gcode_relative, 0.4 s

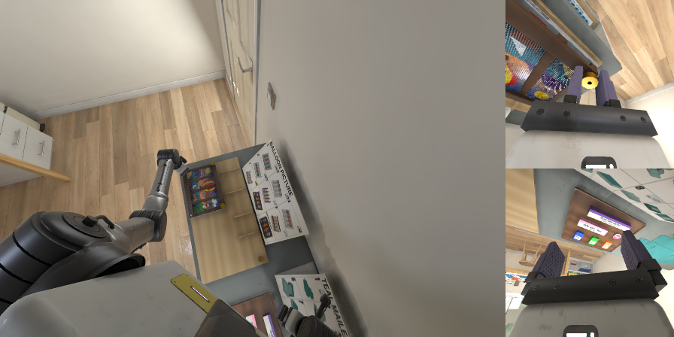R 74 -211 1077, -20 7 -98, -7 -100 -6, 94. L 285 534 877, 0 0 -100, 8 100 0, 24. Base. Camera 207 31 1796, 30 20 -93, 56 -83 0

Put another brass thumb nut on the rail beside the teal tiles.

T2 G91 G1 X0.0 Y0.0 Z0.0 A0.0 B0.0 C-48.1 S0.0
